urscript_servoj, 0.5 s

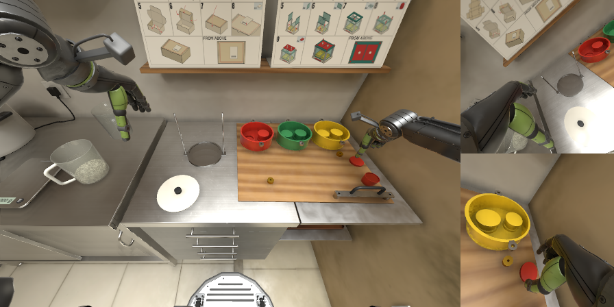R joints 101 63 -118 72 67 -51 62, 576 -540 76, 1 0 -100, 77 -64 1, 40, tips 15 9 124, 15 84 125, 6 43 74, -10 40 66, -21 39 60. L joints 96 57 -57 120 78 -103 57, 432 228 317, 0 0 -100, -100 0 0, 96, tips 15 12 123, 21 -106 124, 4 -106 125, -13 -107 122, -28 -104 102. Torso joints 440. Base. Head 0 46. Camera 103 -1 541, 70 0 -72, 0 -100 0
servoj([1.7542, 1.0995, -2.0585, 1.2520, 1.1614, -0.8897, 1.0901]) # right
rq_move(149) # right
set_thumb([0.015, 0.009, 0.124]) # right
set_index([0.015, 0.084, 0.125]) # right
set_middle([0.006, 0.043, 0.074]) # right
set_ring([-0.010, 0.040, 0.066]) # right
set_little([-0.021, 0.039, 0.060]) # right
servoj([1.6765, 0.9864, -1.0012, 2.0952, 1.3664, -1.8016, 1.0017]) # left
rq_move(0) # left
set_thumb([0.015, 0.012, 0.123]) # left
set_index([0.021, -0.106, 0.124]) # left
set_middle([0.004, -0.106, 0.125]) # left
set_ring([-0.013, -0.107, 0.122]) # left
set_little([-0.028, -0.104, 0.102]) # left
set_torso([0.440])
set_base([0.000, 0.000, 0.0000])
set_head([0.0005, 0.7999])

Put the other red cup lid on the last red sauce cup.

servoj([1.7034, 1.1053, -2.0623, 1.2214, 1.1364, -0.8574, 1.1351]) # right
rq_move(150) # right
set_base([0.000, 0.000, 0.0002])
